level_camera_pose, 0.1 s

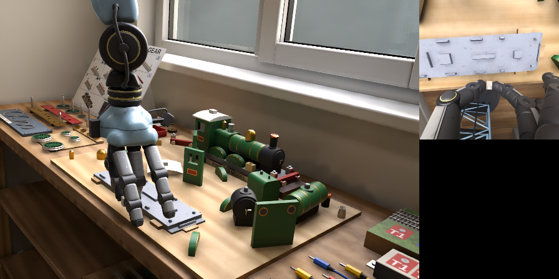R -138 348 714, 2 100 -3, 58 -4 -82, 10, tips 0 -18 175, 30 113 166, 0 15 178, -30 113 166. Camera 397, 2 30 95, 100 -7 0
R466587429502600497558496418010t500500500i500500500m500500500r500500500

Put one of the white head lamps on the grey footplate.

R468584427503600498579496438000t500502499i500499501m500496499r500499501
